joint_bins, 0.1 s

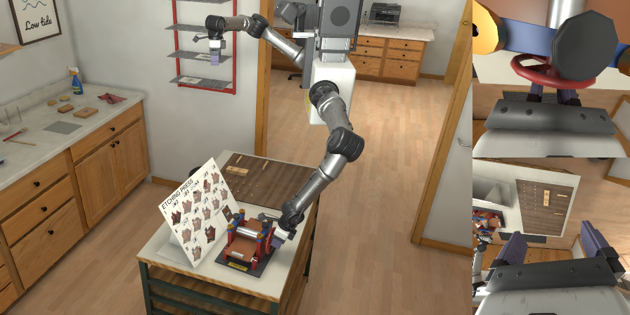R joints 122 21 -99 79 -62 98 -123, 544 -86 623, 0 0 -100, 0 -100 0, 94. L joints 51 95 -111 96 110 -15 -43, 234 618 95, 27 -11 -96, -38 -92 0, 25. Torso joints 672. Base. Camera 344 1841 1195, 4 -86 -50, -100 -5 1

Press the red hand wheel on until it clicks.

128 128 128 128 128 128 128 255 129 129 125 127 135 129 120 0 128 128 128 128
